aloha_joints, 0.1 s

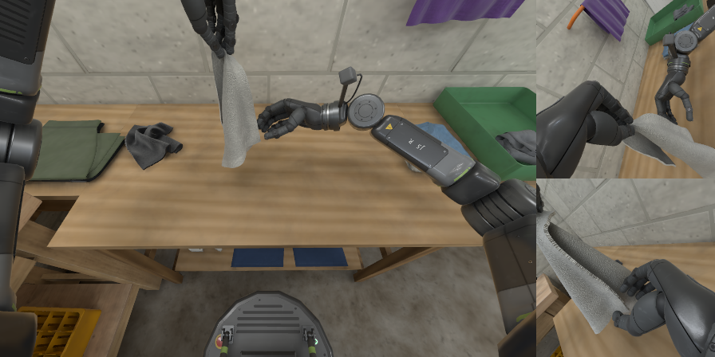R joints 72 40 -62 95 -68 38 -147, 524 7 951, -37 85 -38, 92 40 0, 32, tips 16 25 124, 21 71 125, 4 73 125, -13 73 121, -28 75 109. L joints 98 32 -45 97 82 -86 4, 528 75 1127, 23 -11 -97, -53 82 -22, 0, tips 12 -37 125, 17 -54 126, 2 -52 126, -13 -47 121, -28 -49 109. Torso joints 196. Base. Head 0 46. Camera 145 0 1270, 59 0 -81, 0 -100 0
[1.710, 0.550, -0.786, 1.689, 1.435, -1.497, 0.062, 0.00, 0.012, -0.037, 0.125, 0.017, -0.054, 0.126, 0.002, -0.052, 0.126, -0.013, -0.047, 0.121, -0.028, -0.049, 0.109, 1.252, 0.690, -1.088, 1.666, -1.185, 0.666, -2.564, 0.34, 0.016, 0.025, 0.124, 0.021, 0.071, 0.125, 0.004, 0.073, 0.125, -0.013, 0.073, 0.121, -0.028, 0.075, 0.109, 0.196, 0.000, 0.000, 0.000, 0.001, 0.799]

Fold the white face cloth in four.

[1.710, 0.550, -0.786, 1.689, 1.435, -1.497, 0.062, 0.00, 0.018, -0.070, 0.111, 0.020, -0.035, 0.118, 0.005, -0.042, 0.121, -0.013, -0.047, 0.121, -0.028, -0.049, 0.109, 1.250, 0.660, -1.124, 1.682, -1.241, 0.618, -2.518, 0.35, 0.015, 0.021, 0.124, 0.021, 0.073, 0.125, 0.004, 0.072, 0.125, -0.013, 0.073, 0.121, -0.028, 0.074, 0.109, 0.196, 0.000, 0.000, 0.000, -0.002, 0.798]
